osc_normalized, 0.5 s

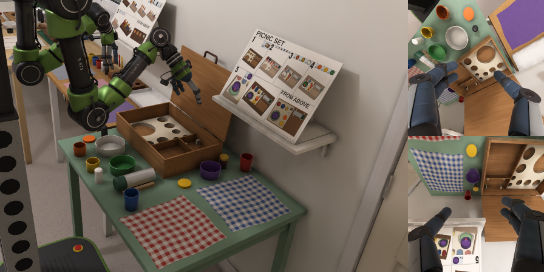R 517 -200 409, 41 7 -91, -17 99 0, 90, tips 0 -54 145, 12 53 147, -12 53 147. L 399 260 389, 12 -7 -99, 64 77 2, 64, tips 0 41 145, 12 -40 146, -12 -40 146. Base. Camera -219 -1369 1027, 50 71 -49, 84 -53 9

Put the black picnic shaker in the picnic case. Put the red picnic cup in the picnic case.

[-0.002, 0.005, -0.310, 0.000, 0.000, 0.000, -0.43, 0.000, 0.000, 0.000, 0.000, 0.000, 0.000, 0.000, 0.000, 0.000, -0.002, 0.005, -0.311, 0.000, 0.000, 0.000, -0.02, 0.000, 0.000, 0.000, 0.000, 0.000, 0.000, 0.000, 0.000, 0.000, 0.000, 0.000, 0.000]
